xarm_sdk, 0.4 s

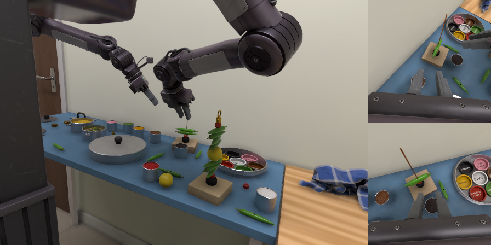R 437 -45 988, 58 0 -82, 0 -100 0, 24. L 438 112 1015, 44 -46 -77, -73 -69 -1, 25. Base. Camera -233 -510 1188, 79 55 -27, 59 -81 7
right.set_servo_cartesian([437.3, -45.4, 988.3, 179.9, -35.3, 0.0])
right.set_gripper_position(185)
left.set_servo_cartesian([438.4, 111.8, 1015.2, -179.6, -39.9, -46.8])
left.set_gripper_position(192)
base.move(0.0, 0.0, 0.0)

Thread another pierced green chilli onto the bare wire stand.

right.set_servo_cartesian([369.8, -5.5, 938.4, 180.1, -35.0, -2.0])
left.set_servo_cartesian([399.3, 166.4, 1054.1, -179.8, -43.5, -33.3])
base.move(0.1, 0.0, 0.0)
